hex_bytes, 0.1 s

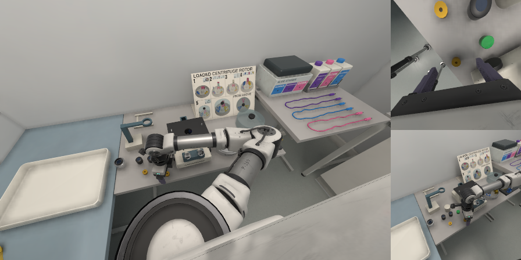R -140 623 262, -1 100 0, 11 0 99, 93. Base. Head -17 50. Camera 1450, 0 77 64, 100 0 0

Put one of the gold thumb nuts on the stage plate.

8017FE824800800800282800800800800800
